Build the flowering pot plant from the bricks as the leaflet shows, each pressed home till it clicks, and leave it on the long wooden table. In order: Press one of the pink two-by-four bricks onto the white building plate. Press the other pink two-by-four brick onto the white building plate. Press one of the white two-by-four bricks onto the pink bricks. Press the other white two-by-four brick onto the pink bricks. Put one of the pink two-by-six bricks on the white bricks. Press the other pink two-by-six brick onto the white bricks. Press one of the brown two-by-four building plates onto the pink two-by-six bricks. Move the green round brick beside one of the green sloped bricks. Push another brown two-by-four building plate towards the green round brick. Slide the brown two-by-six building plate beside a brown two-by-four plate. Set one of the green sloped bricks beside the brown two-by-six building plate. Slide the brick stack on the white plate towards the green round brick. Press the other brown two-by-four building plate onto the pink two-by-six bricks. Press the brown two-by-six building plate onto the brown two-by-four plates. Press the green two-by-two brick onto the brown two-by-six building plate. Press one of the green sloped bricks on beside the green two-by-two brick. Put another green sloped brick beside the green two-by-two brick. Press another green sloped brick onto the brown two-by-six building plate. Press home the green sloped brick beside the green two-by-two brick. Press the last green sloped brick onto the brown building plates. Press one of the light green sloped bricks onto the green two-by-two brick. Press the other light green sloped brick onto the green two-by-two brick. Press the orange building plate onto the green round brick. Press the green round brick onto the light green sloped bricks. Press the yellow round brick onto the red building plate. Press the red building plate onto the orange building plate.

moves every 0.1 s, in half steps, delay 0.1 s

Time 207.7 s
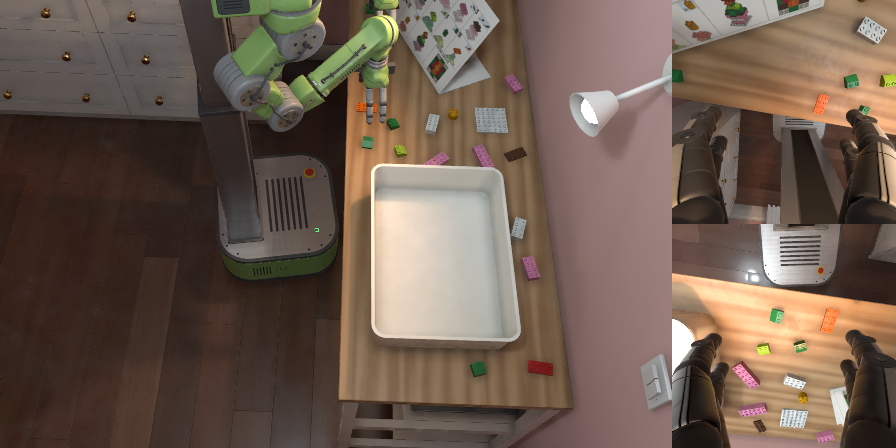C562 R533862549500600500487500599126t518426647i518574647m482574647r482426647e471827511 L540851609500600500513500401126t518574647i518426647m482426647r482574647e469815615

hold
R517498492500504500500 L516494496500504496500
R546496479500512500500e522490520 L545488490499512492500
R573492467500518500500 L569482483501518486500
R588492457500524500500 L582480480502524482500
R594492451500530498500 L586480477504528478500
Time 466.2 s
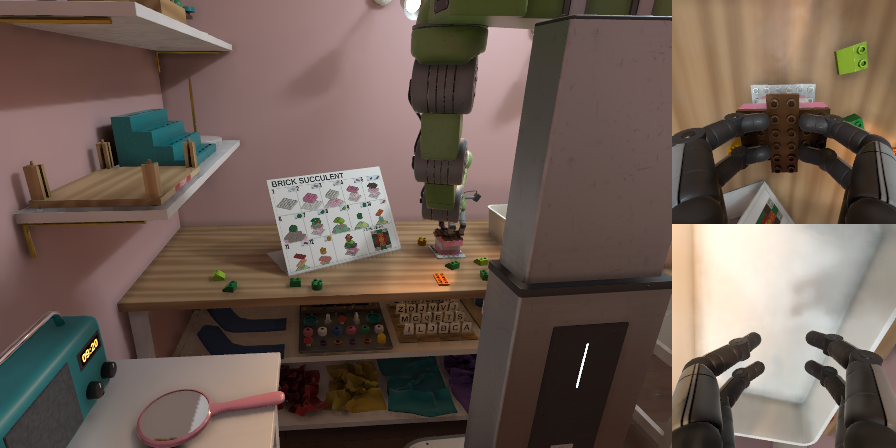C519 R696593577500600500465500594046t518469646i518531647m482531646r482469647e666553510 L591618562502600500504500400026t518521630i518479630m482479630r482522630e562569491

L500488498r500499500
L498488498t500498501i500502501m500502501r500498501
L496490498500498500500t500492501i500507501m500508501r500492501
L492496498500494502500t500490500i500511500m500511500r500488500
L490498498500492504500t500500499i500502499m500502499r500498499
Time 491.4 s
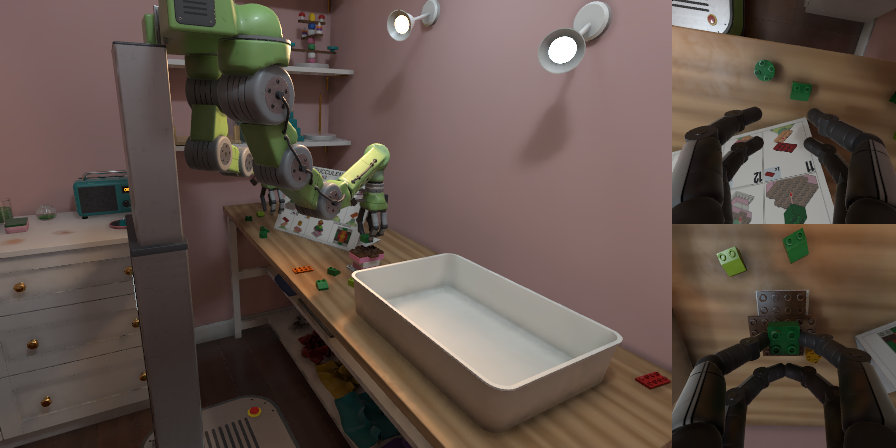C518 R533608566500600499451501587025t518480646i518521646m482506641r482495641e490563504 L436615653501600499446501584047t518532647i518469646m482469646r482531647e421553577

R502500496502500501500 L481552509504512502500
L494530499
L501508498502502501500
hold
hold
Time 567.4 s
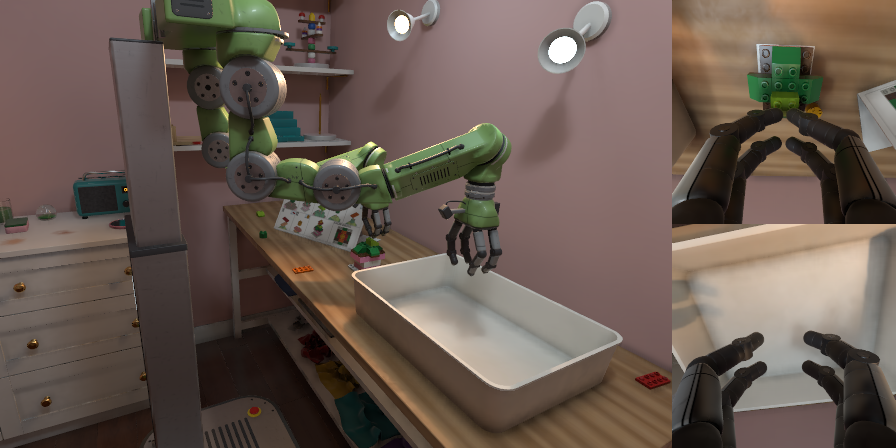C518 R576584456500600500466500594041t518472647i518529647m482528646r482472646e502543458 L537607567513599507454500589003t519510645i518491645m482490647r482510646e455561553

Lt500496499i500507498m500509496r500491496
L496538500t500491497i500513495m500515493r500485493
L494526498t500488495i500518491m500519490r500482490
L495512496t500489497i500518491m500520490r500481490
L495502496t500490497i500517491m500519490
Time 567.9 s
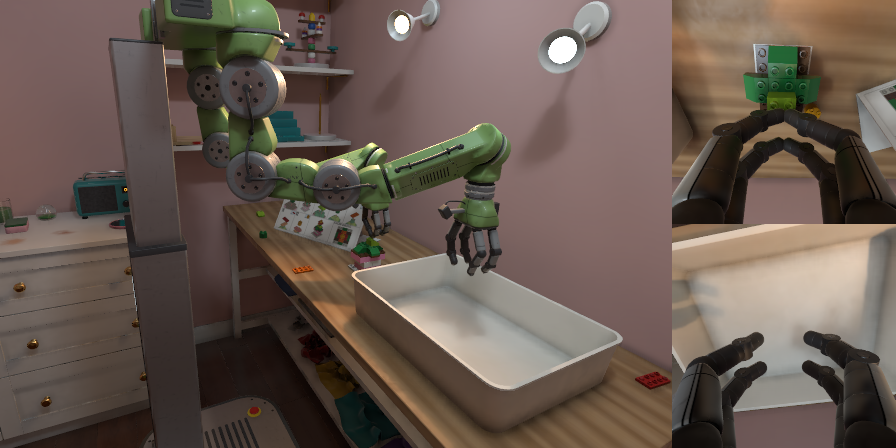C518 R576584456500600500466500594041t518472647i518529647m482528646r482472646e502543458 L537607568512599507454499589000t519506642i518495644m482495645r482506644e455561553

L495492496t500491497i500516492m500518491r500482491
L495486496t500492497i500514493m500515492r500484493
L496482498t500504503i500495502m500495502r500505502
hold
hold
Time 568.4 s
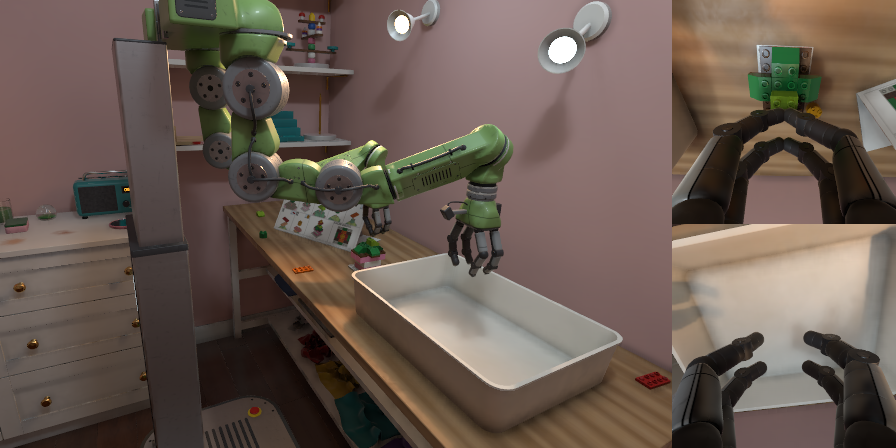C518 R577585456500600500466500594041t518472647i518529647m482528646r482472646e502543458 L537605567512599507454500589000t519506645i518494645m482494645r482506645e455561553

Lr500502501
hold
L497504501
L496512498500502500500
L496516498
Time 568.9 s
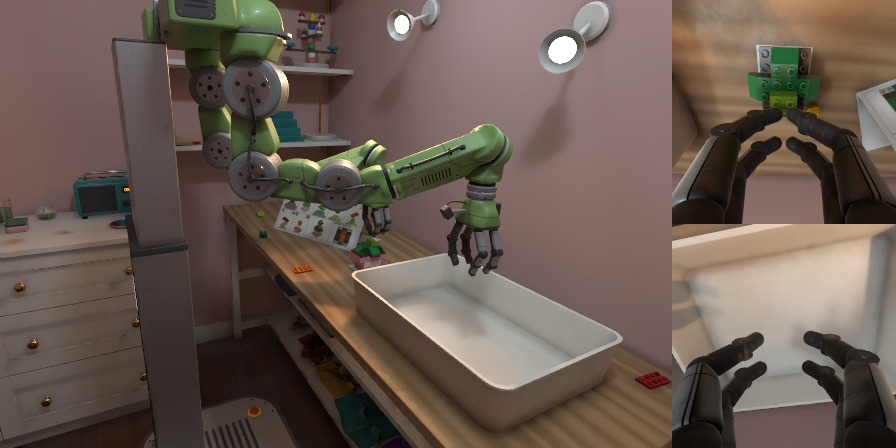C518 R577585456500600500466500594041t518472647i518529647m482528646r482472646e502543458 L537606567512599507455500589003t519509647i518490646m482490647r482510647e454561553

L498518499
L498524499t499501500
L496532498
L496538500t499501501i500499501
L496544500
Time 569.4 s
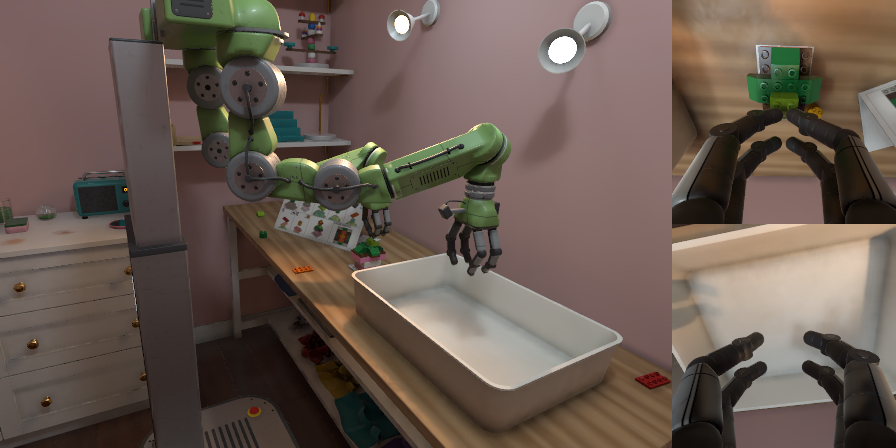C518 R576584456500600500466500594041t518472647i518529647m482528646r482472646e502543458 L537607567513599507455500589003t519509645i518491645m482490647r482510647e455561553

L496546500t499502502i500498502
Lt499502503i500498503
L495540502i500497504
L495530502t500503504i500496504
L495518502t500504504
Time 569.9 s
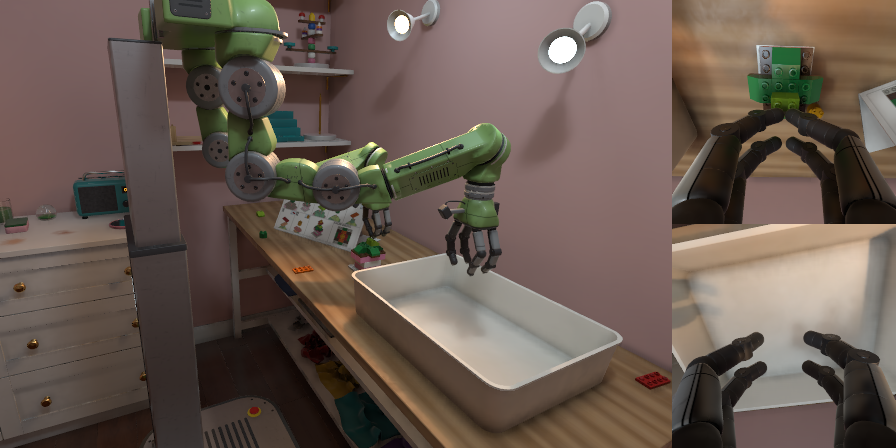C518 R576584455500600500466500594041t518472647i518529647m482528646r482472646e502543458 L537607567512599507455500589000t518508645i518492645m482490647r482510647e456561553

L495508502i500495503
L496500500i500494503
L496490500t500505503
L496488500t500505502i500494502
L496490500t500501500i500499500
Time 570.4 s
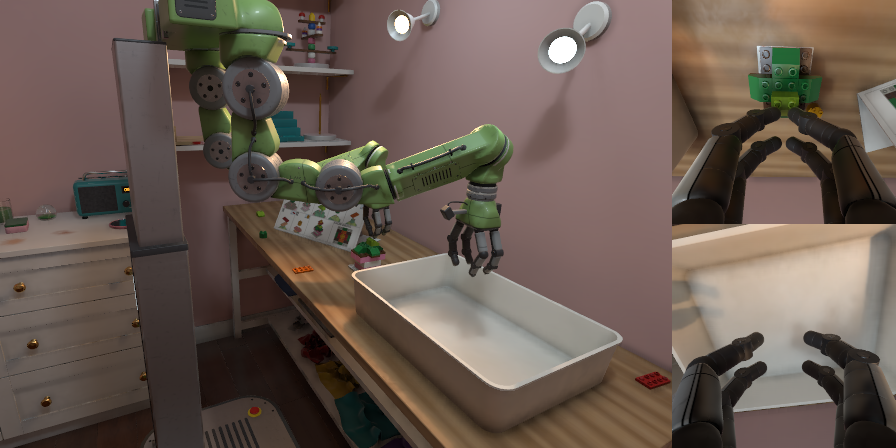C518 R577585456500600500466500594041t518472647i518529647m482528646r482472646e502543458 L537605567512599506455499589008t518512649i518488649m482490647r482510647e455561553

Lt500498498i500502498
Li500503498
L497500501t500498498
L497504501
L497512501498500499500
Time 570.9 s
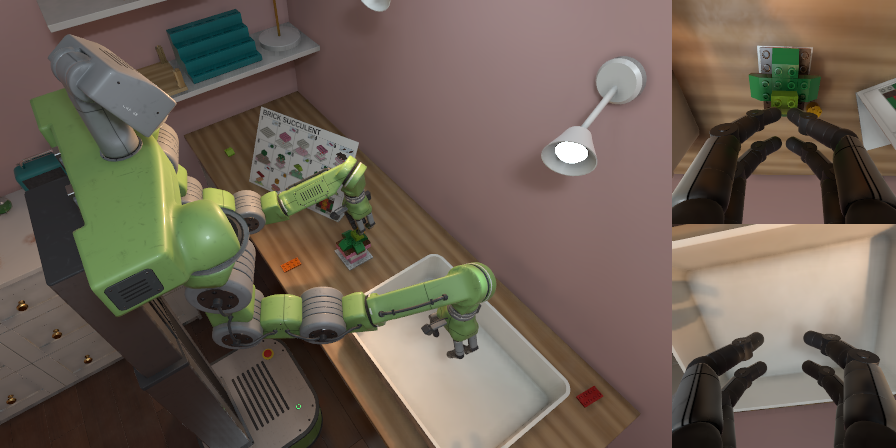C550 R555744360500600500458500591041t518472647i518529647m482528646r482472646e481703356 L506764467512599508447500585005t518510647i518489647m482490647r482510647e426720446

L496518500
L496520500
L496524500
L496532500
L496538500t500500501i500500501
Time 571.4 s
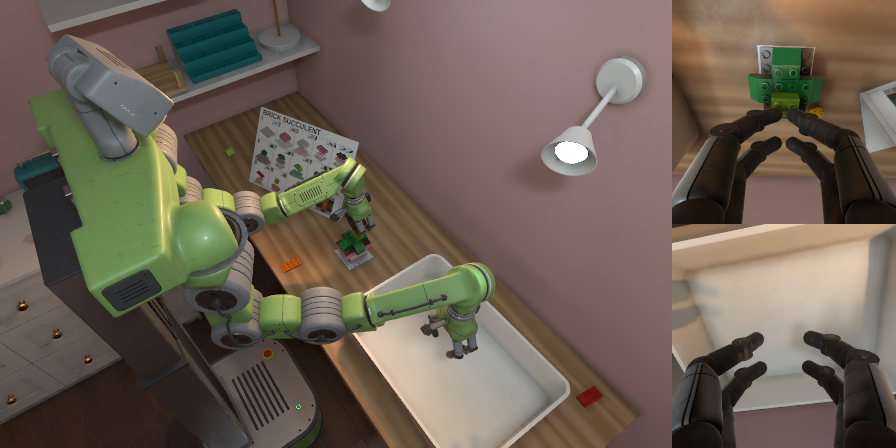C550 R555744360500600500458500591041t518472647i518529647m482528646r482472646e481703356 L507766467513599507447501585004t518510646i518490646m482490647r482510647e426721446

L496544500
L496548500
Lt500500502
L494542499i500499502
L493530501t500502503i500498503
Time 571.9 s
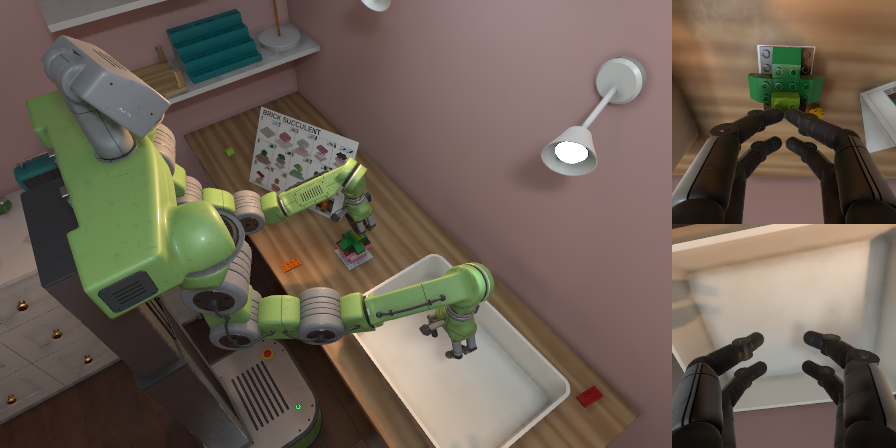C550 R555744360500600500458500591041t518472647i518529647m482528646r482472646e481703356 L507766467512599507447500585000t519508645i518492645m482490647r482510647e427721446

L493518501i500497503
L494508499t500504504i500496503
L494498499t500505503
L494490499i500495503
L495488502t500505502i500496502
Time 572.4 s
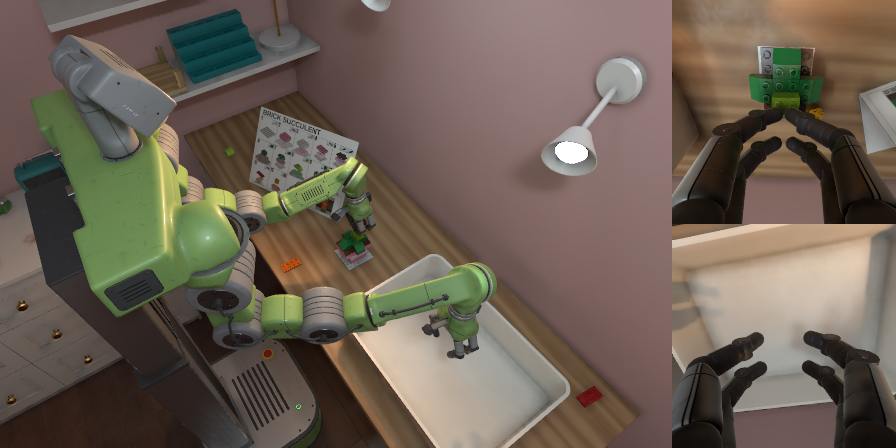C550 R556744360500600500458500591041t518472647i518529647m482528646r482472646e481703356 L507766467511599507447500585003t518509648i518490647m482490647r482510647e426721446

L496490500t500501500i500499500
Lt500499498i500501498
Lt500498498i500502498
hold
L489486508500498500500t500504500i500496500m500495500r500504500
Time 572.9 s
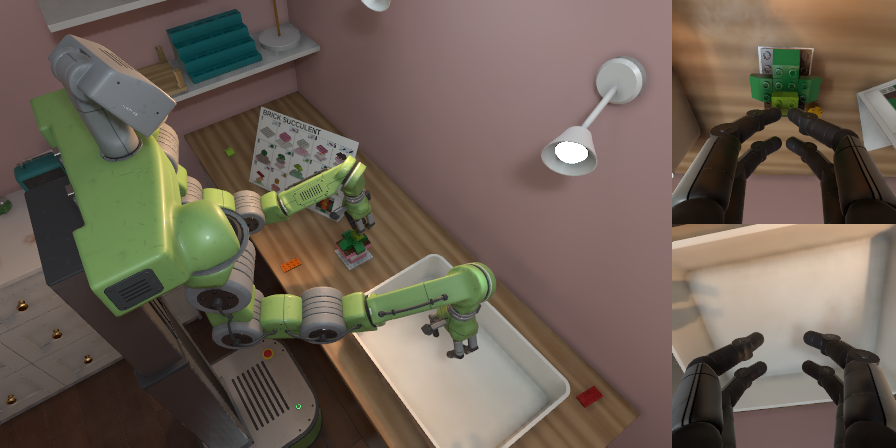C550 R555744360500600500458500591041t518472647i518529647m482528646r482472646e481703356 L506764467512599507447500585005t518511647i518490647m482490647r482510647e425721446

L474462518500496500500t500510500i500490500m500489500r500510500
L451456535501490503500t500515500i500485500m500485500r500515500
L425472555503482504500t500517500i500483500m500482500r500518500
L409490567503474506500i500487500m500487500
L406500570503470506500
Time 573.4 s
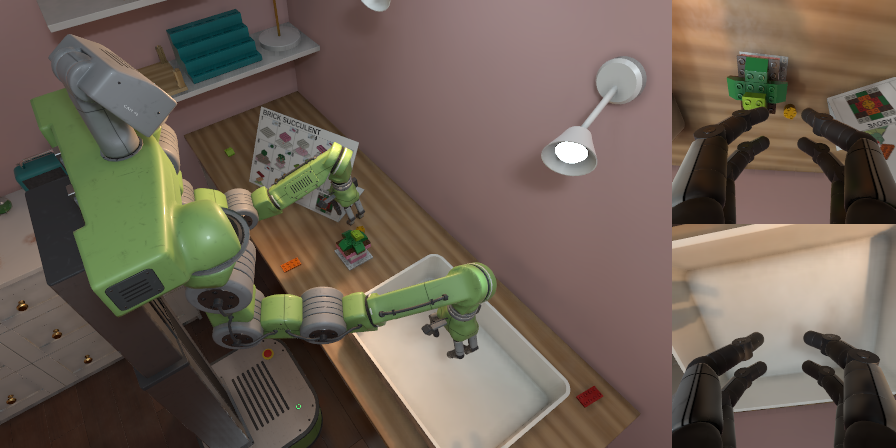C550 R555744360500600500458500591041t518472647i518529647m482528646r482472646e481703356 L494757476510599509439499579039t518528647i518474647m482473647r482527647e420720447

L407504568503470506500
L407508568506468506500
L409508567508466507500
L409508567508466507500
L410510565508464507500
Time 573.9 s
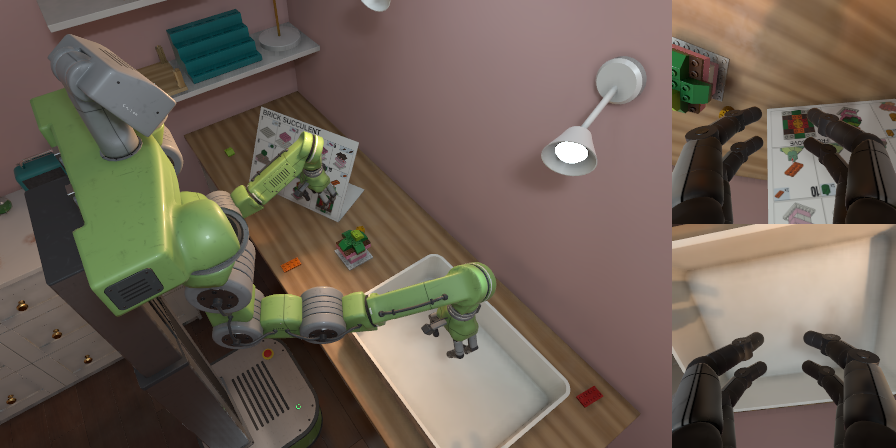C550 R555744360500600500458500591041t518472647i518529647m482528646r482472646e481703356 L470758494502599515419493558047t518532647i518468647m482468647r482532647e407723448

L410508565509462505500
L413508564512464504500
L411508563512464504500
L411508563512462504500
L413508564512462504500
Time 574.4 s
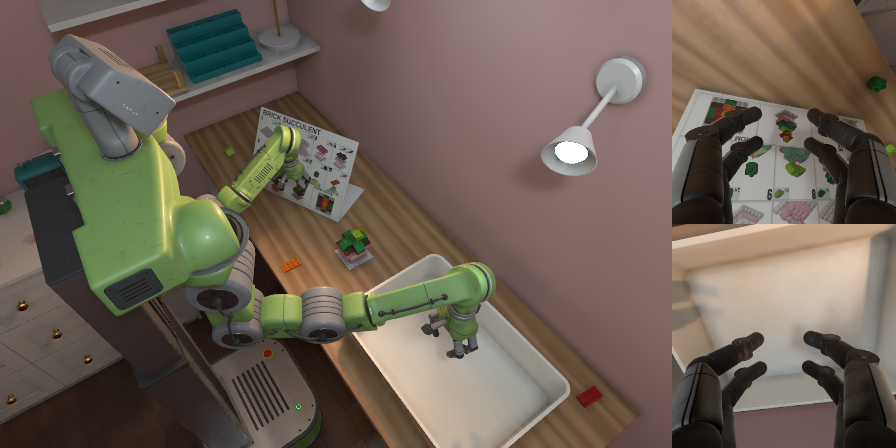C550 R555744360500600500458500591041t518472647i518529647m482528646r482472646e481703356 L447761512493597522405487528048t518532647i518468647m482468647r482532647e398726448

L413510564512462502500
L413508564515464501500
L411508563515464501500
L414508563515464501500
L413508564516466500500
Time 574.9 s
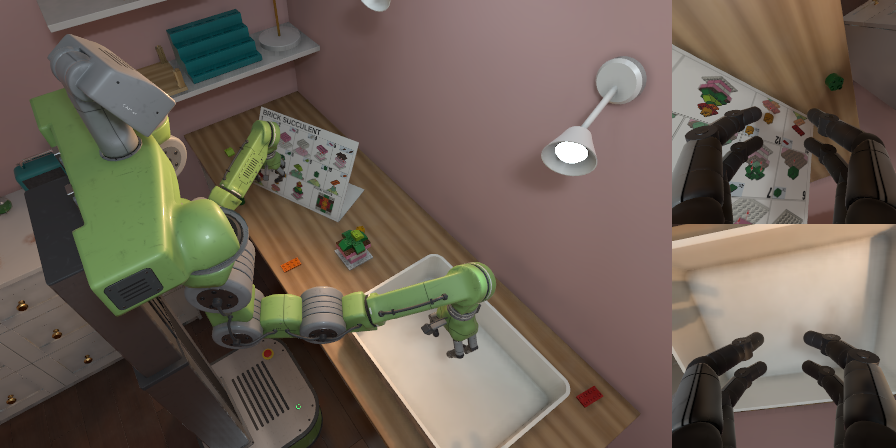C550 R555744360500600500458500591041t518472647i518529647m482528646r482472646e481703356 L424763529483594529401485492048t518532647i518468647m482468647r482532647e394729449

L411506563516466500500
L410506565517466498500
L410508565519468499500
L410510565517470498500
L409510567517472498500
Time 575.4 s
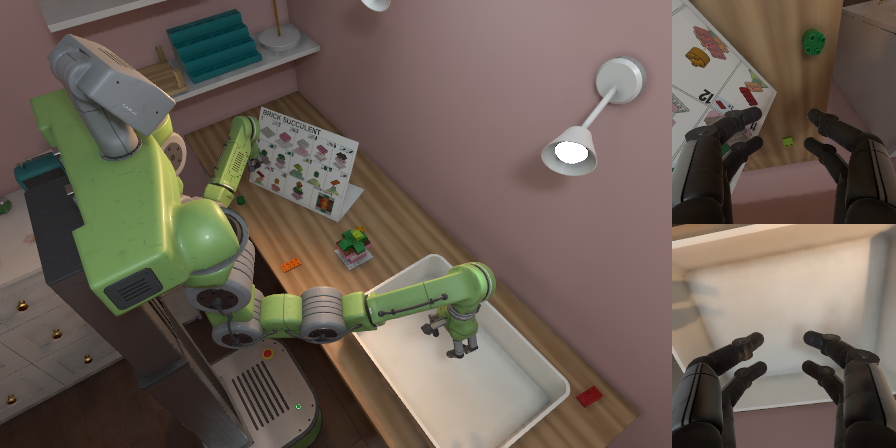C550 R555744360500600500458500591041t518472647i518529647m482528646r482472646e481703356 L400765547475590536408490461048t518532647i518468647m482468647r482532647e392731454

L408510569517474498500
L407512568517476498500
L415518573514478499500
L432530579510484499500
L452530592507490499500
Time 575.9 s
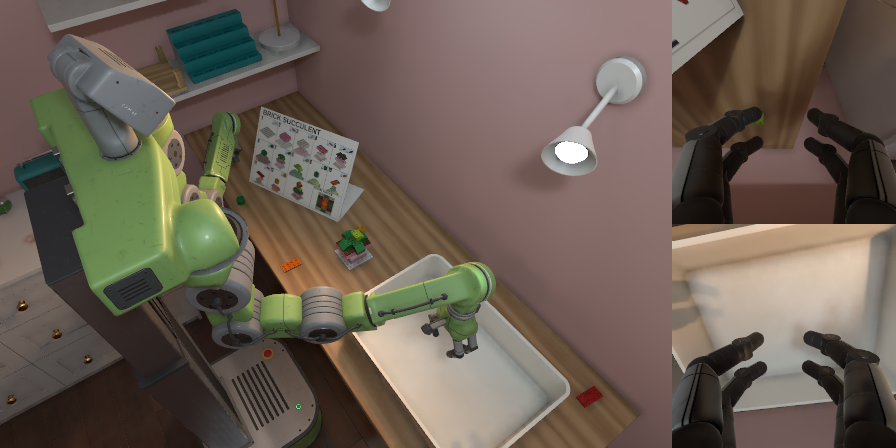C550 R555744360500600500458500591041t518472647i518529647m482528646r482472646e481703356 L377770566468586540419498441048t518532647i518468647m482468647r482532647e389731464

L471518609
L484508619
L489506617
L492510595503502499500
L494516565
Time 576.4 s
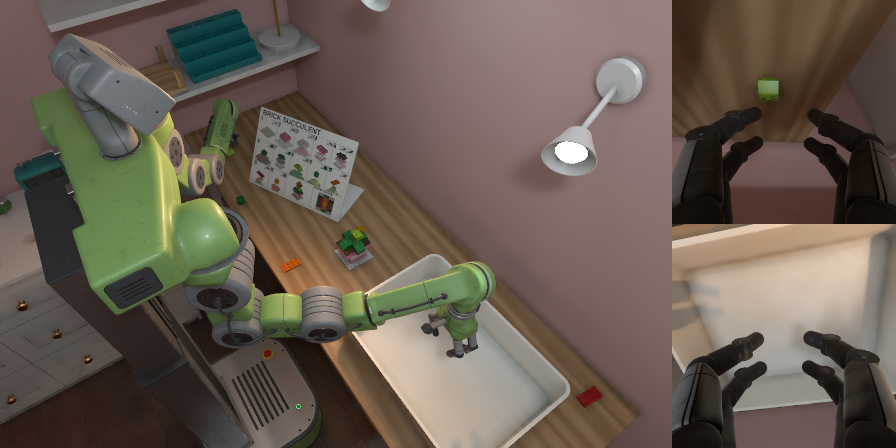C550 R555744360500600500458500591041t518472647i518529647m482528646r482472646e481703356 L371775595467585541421499438048t518532647i518468647m482468647r482532647e388720490

L498516533
L501504512
hold
hold
hold
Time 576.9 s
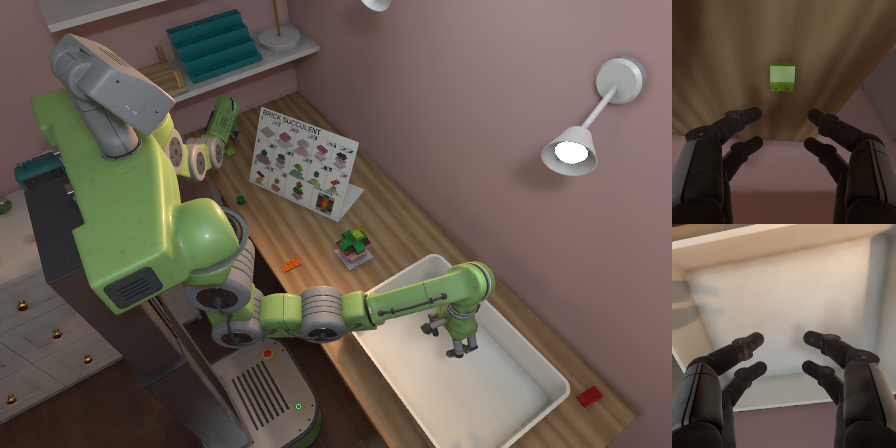C550 R555744360500600500458500591041t518472647i518529647m482528646r482472646e481703356 L370778602467585541421499439048t518532647i518468647m482468647r482532647e388712500

hold
hold
L500498496
L501496494
hold
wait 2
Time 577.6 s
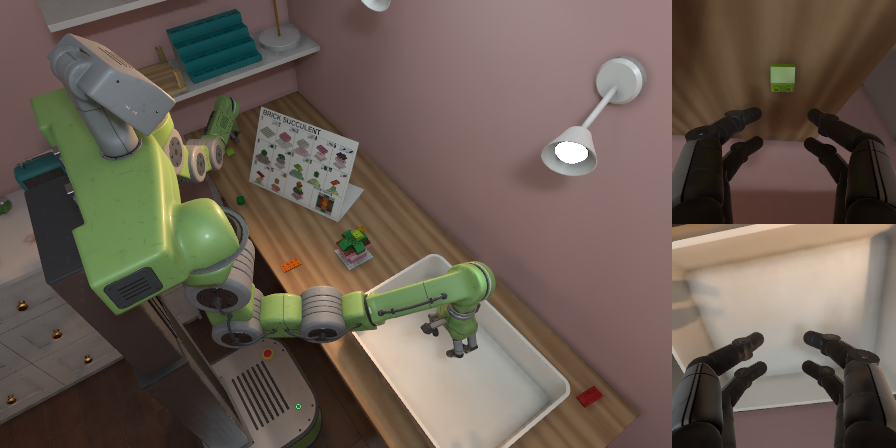C550 R555744360500600500458500591041t518472647i518529647m482528646r482472646e481703356 L370777602467585542421500439048t518532647i518468647m482468647r482532647e388713499

R499502497 L499500497
R499510497e502512501 L499508497e501506503
R499520497e502522501 L499520497e501518503
R499526497e502528501 L501526498e501526503
R499520497e502522501 L501518498e502522501
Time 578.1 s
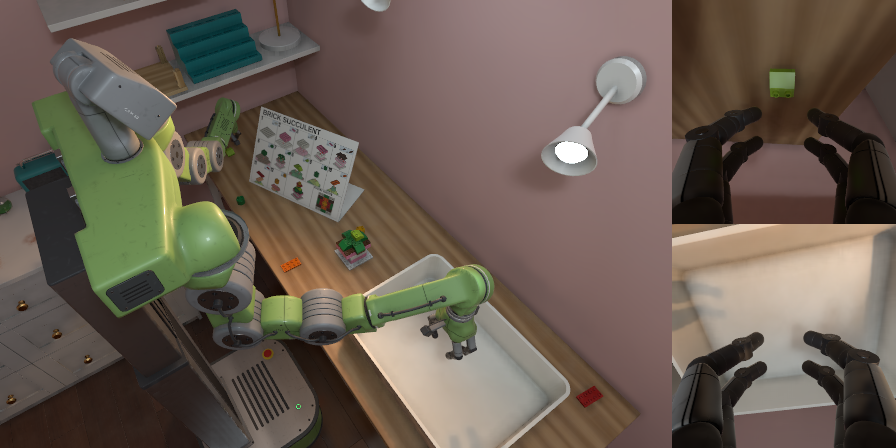C550 R555747360500600500458500591041t518472647i518529647m482528646r482472646e481705356 L370781601467585542421500439048t518532647i518468647m482468647r482532647e388714499

Re502510501 Le501510503
hold
hold
hold
hold
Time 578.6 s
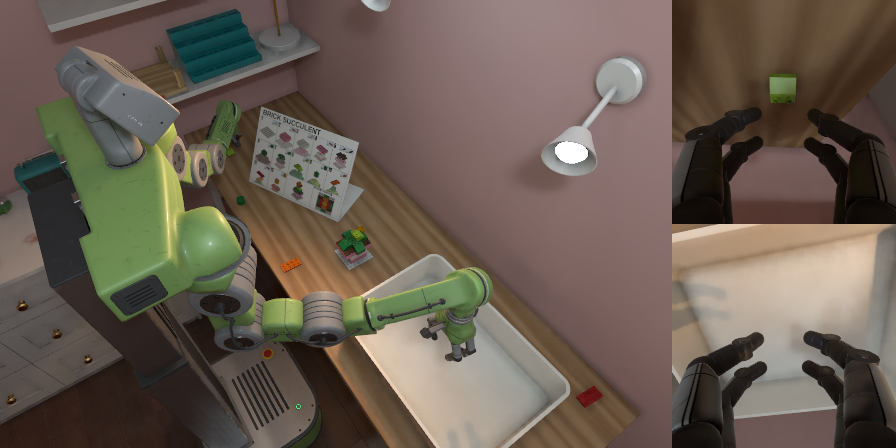C550 R555749360500600500458500591041t518472647i518529647m482528646r482472646e481708356 L371782602467585542421500439048t518532647i518468647m482468647r482532647e388717499

L498518504
L498536508t500497500i500503500m500503500r500497500
L497536505503500499500t500491500i500509500m500509500r500492500
L499528502t500497500i500502500m500502500r500498500
L499518497t500491498i500512497m500512497r500488497
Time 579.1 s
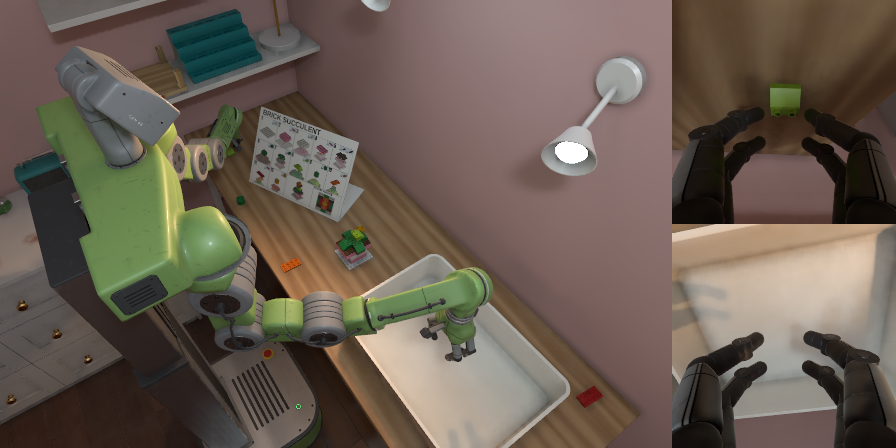C550 R555749360500600500458500591041t518472647i518529647m482528646r482472646e481708356 L370789603467585542421500439037t518526647i518473647m482473647r482527647e388715502

R499500497 L499506497t500497500i500503500m500502500r500498500
Lt500495500i500504500m500504500r500496500
L499500497t500499500i500501500
Lt500489496i500517494m500516495r500484495
Lt500480491i500530486m500528487r500472487
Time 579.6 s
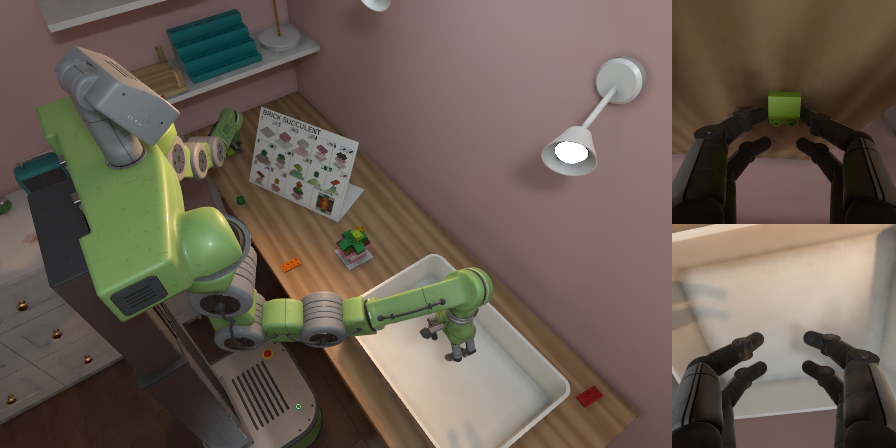C550 R555749360500600500458500591041t518472647i518529647m482528646r482472646e481708356 L370792603468585542421500439029t518522647i518477646m482479646r482522646e388714503

Lt500478490i500532485m500528486r500472486
L499496497t500479492i500530487m500516493r500484493
Lt500482494i500526490m500508498r500492498
L499494497t500484495i500523492m500505499r500495499
L499490497t500486495i500520493m500503499r500497499
L499486497t500490497i500515496m500499501r500501501
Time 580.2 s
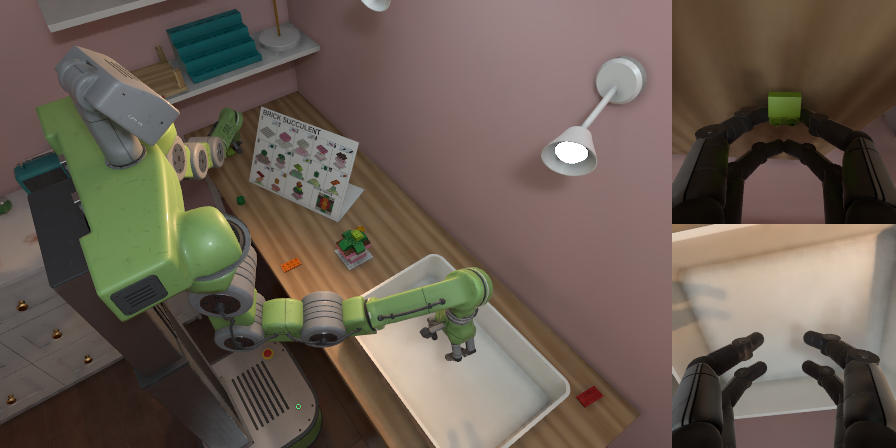C550 R555749360500600500458500591041t518472647i518529647m482528646r482472646e481708356 L370791603468585542421500439026t518521646i518479646m482494641r482506641e388714503

L500478496t500492498i500512497m500495502r500505502
L499470497t500495499i500509498m500493503r500507503
L499462497t500496499i500507499m500492503r500508503
L499460497t500496499i500505499m500493502r500507502
L499474497t500497499i500504499m500495501r500506501
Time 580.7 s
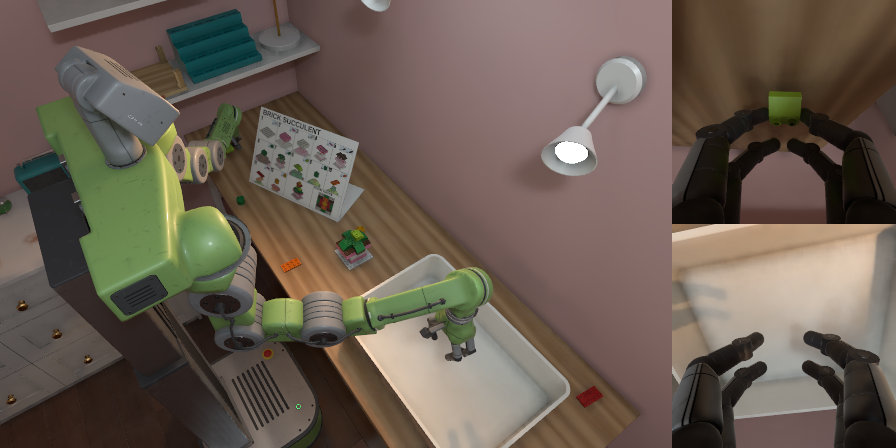C550 R555749360500600500458500591041t518472647i518529647m482528646r482472646e481708356 L370785603468585543421500439028t518522647i518478647m482488644r482513644e388716501

L499488497m500496501r500504501
Lm500498501r500502501
Lt500494498i500509497m500503499r500497499
L501498494498500499500t500490497i500515495m500509497r500491497
L506496467492504498500t500482493i500526489m500520491r500480491
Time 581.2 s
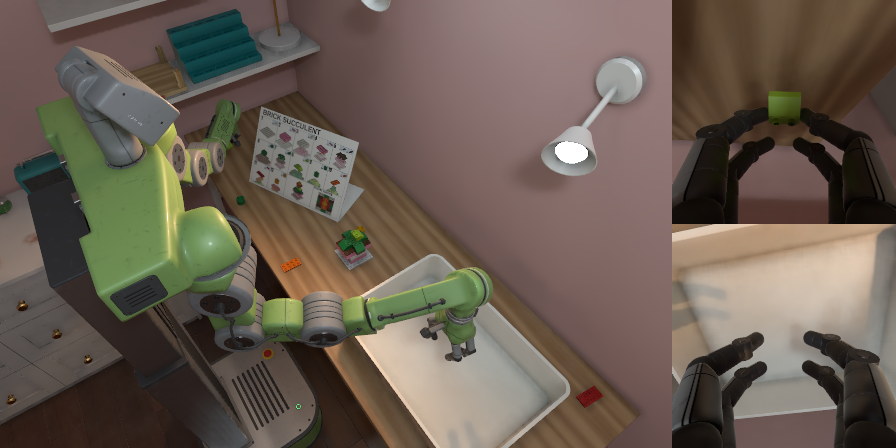C550 R555749360500600500458500591041t518472647i518529647m482528646r482472646e481708356 L370782603468585542421500439028t518522647i518478647m482483646r482518646e388717500

L513492439485508494500t500473487i500537480m500529484r500471484
L517492423480512491500t500472487i500538480
L516490420474512488500t500471486i500539479m500521488r500479488
L516492420471514487500t500472487
L516492424472514485500
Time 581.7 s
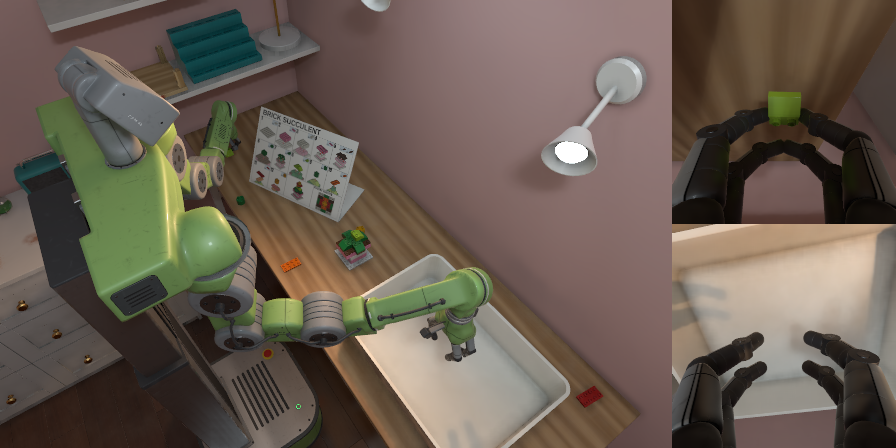C550 R555749360500600500458500591041t518472647i518529647m482528646r482472646e481708356 L374781588476592532416497446025t518520646i518479646m482495641r482505640e387724491

L518494425470516484500
L519492426470516484500
L521492423473518483500
L523490419475520484500
L530490411478522486500
